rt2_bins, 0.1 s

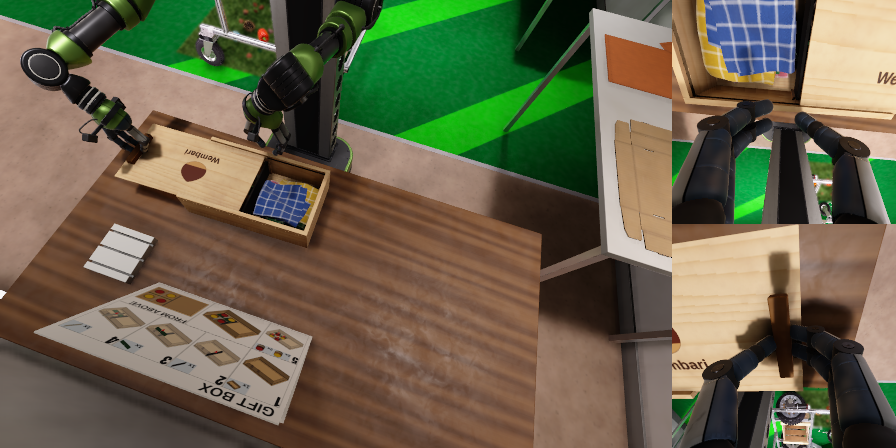R 552 -249 100, -1 6 -100, 5 -100 -7, 11, tips 0 -15 144, 12 13 145, -12 13 146. L 452 109 164, 0 0 -100, 5 -100 0, 23, tips 0 21 145, 12 -20 147, -12 -20 147. Base. Camera 895 403 813, -41 -8 -91, -33 94 7

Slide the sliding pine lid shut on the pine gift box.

0 128 130 128 128 128 128 254 128 128 128 128 128 128 128 128 128 128 128 128 128 128 128 207 128 128 128 128 128 128 128 128 128 128 128 128
